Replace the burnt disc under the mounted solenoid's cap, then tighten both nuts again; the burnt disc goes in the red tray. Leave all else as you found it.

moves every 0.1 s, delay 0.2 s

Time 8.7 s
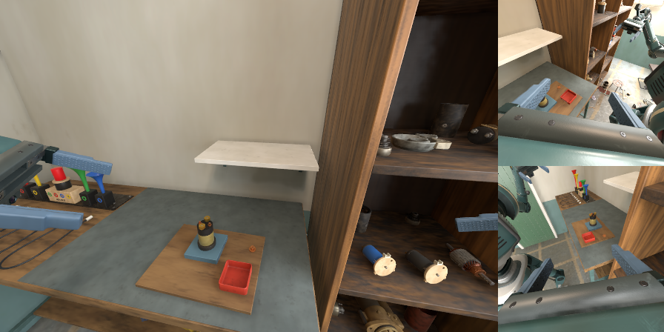C526 R585549290422543545547493588110e627579212 L451532313587540528523517404110e382577273 E521526

hold
hold
hold
hold
hold
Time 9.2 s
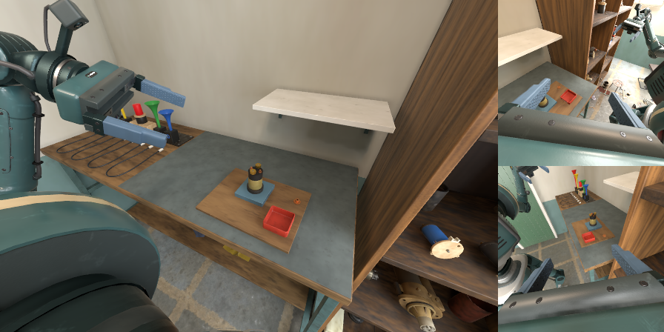C536 R596545272433543561564493576110e621575187 L471528323591540509502517401110e395573298 E534536

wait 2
L500500501
L500501502501501500500
L501502505502502500500
L501502507502502500500e504503504
L502503509503503499500e506505506
L503504511504504499500e507505507
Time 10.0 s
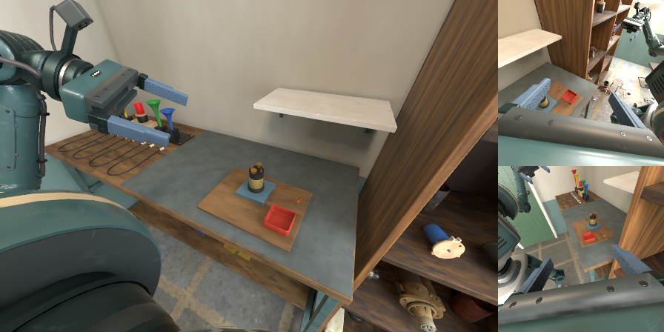C536 R597545272433543561565493576110e621575187 L471528325591540508500519402110e395573298 E534536

L504506514505504500500e507505507
L505507515506505500500e509504509
L506509517506506500500e510506510
L508510518507507500500e511505511
L511511519508507501500e512504512
